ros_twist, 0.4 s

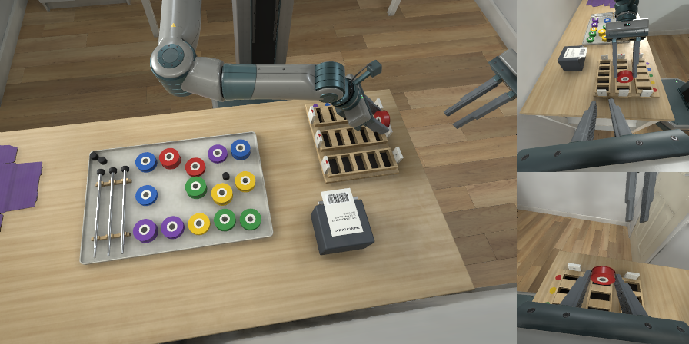R 610 170 94, 3 72 -69, 100 -5 0, 55. L 682 315 166, 9 -66 -74, -99 -12 0, 28. Base. Camera 1021 -265 786, -42 10 -90, 20 98 2

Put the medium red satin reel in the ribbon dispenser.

right_twist: {linear: {x: 0.000, y: 0.007, z: -0.028}, angular: {x: 0.00, y: 0.00, z: 0.00}}
right_gripper: {position: 0.045}
left_twist: {linear: {x: 0.000, y: 0.000, z: 0.000}, angular: {x: 0.00, y: 0.00, z: 0.00}}
left_gripper: {position: 0.028}
cmd_vel: {linear: {x: 0.000, y: 0.000}, angular: {z: 0.000}}
